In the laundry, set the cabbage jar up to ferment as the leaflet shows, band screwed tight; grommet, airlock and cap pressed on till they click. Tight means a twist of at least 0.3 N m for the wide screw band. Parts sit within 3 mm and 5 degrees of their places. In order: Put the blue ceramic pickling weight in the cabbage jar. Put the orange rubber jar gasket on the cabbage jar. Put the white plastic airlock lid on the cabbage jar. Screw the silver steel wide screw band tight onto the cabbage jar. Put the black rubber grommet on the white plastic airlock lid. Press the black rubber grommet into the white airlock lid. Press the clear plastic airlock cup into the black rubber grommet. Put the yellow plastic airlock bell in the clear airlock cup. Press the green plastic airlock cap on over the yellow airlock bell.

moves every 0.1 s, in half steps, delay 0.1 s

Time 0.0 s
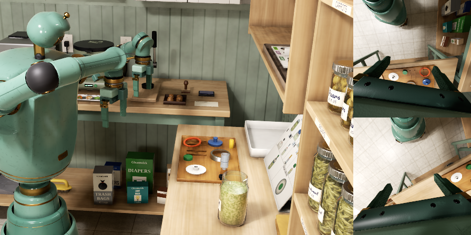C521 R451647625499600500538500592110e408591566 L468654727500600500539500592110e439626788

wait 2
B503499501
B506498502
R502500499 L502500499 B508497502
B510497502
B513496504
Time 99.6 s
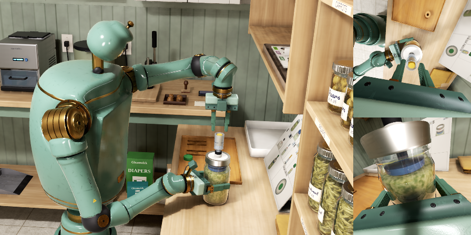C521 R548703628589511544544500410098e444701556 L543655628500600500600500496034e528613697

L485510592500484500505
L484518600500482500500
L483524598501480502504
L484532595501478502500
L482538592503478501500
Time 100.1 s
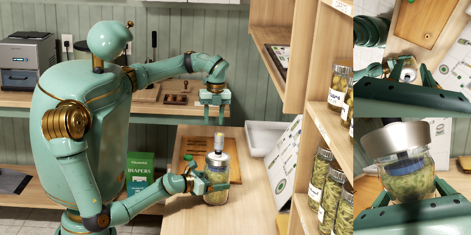C521 R548703628589511544544500410098e444701556 L540659653500600499599500512043e519616720

L481546590503478501500
L479550587501476502506
L477554583500476500500
L475558577500476500500
L473562573501476502500
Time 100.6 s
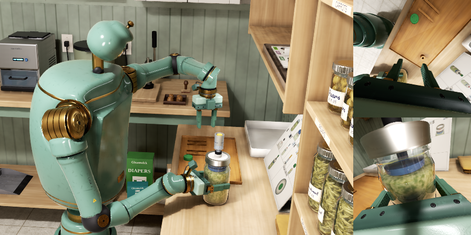C521 R548703628589511544544500410098e444701556 L535673677500600499594500534049e502623740

L471566570503476501500
L468570565502474499500
L465572560500474500500
L465574555500474500500
L464576549500474500500
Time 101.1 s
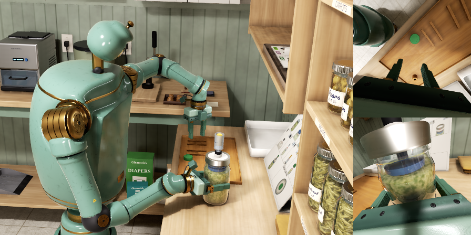C521 R548703628589511544544500410098e444701556 L526692695500600500584500555049e484628752

L466574541500478500500
L471566533502484499500
L480548521502490499500
L487530510
L495514503
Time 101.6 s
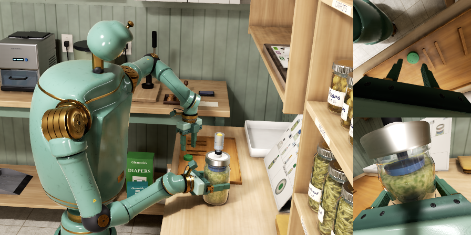C521 R548703627589511544544500410098e444701556 L519710703500600500574500567049e474628755

hold
hold
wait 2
L500504500500506500503
L503510501500514500509
L503520501499522498500
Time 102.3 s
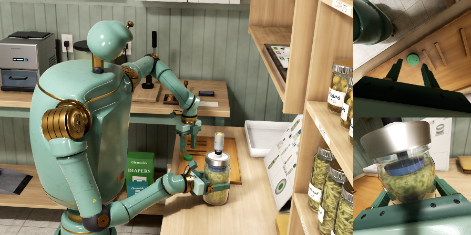C521 R548703627589511544544500410098e444701556 L519711704500600500576500565058e475628755

L504526500499526498500
L504532502500518500500
L501536502
L500530500
L500518500
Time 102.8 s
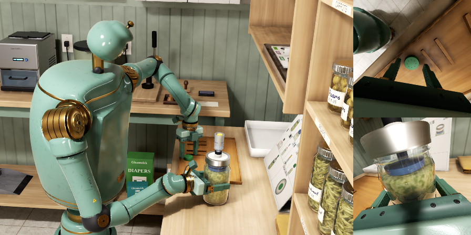C521 R548703627589511544544500410098e444701556 L520719704500600500585500553058e478630754

L500516500
L500516500501498497460
L500514500502498496460
L505514504503500494460
L504508502500500496490
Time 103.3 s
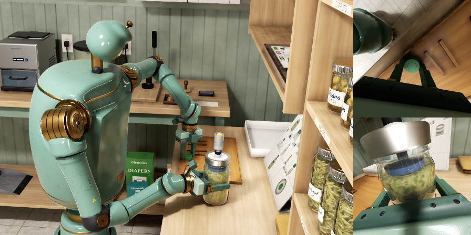C521 R548703627589511544544500410098e445701556 L519720703498600500585502553039e479630753

L504504502500500496490
L504504502501500497490
hold
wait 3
L504492502
L503478498
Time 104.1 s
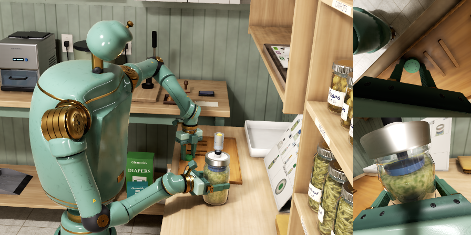C521 R548703627589511544544500410098e444701556 L519721703499600499585501553039e479630753

L504456479
L509438460
L518432443
L522430434
L523430429
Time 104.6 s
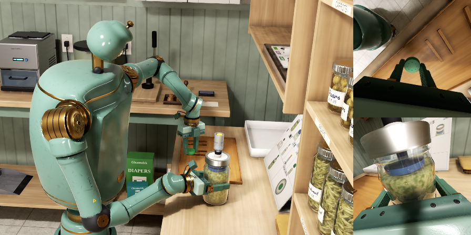C521 R548703627589511544544500410098e444701556 L522709696500600500585500553039e481630752

L524430426
L525430428
L526428429e571484454
L528428428
L528428428
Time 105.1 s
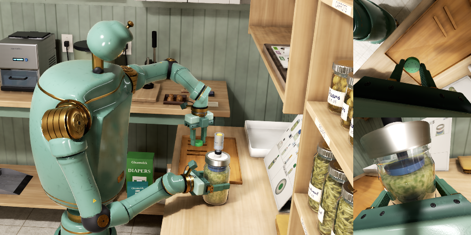C521 R548703628589511544544500410098e444701556 L529690677501600500585500553039e498629743

L527428431499500503500
L528428433
L528428433
L528428433
L529430430
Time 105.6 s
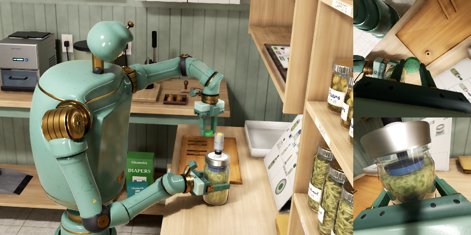C521 R548703628589511544544500410098e444701556 L537670658499600500585500553039e514620728

L528434428
L522440422
L518450415
L511470415
L503486422
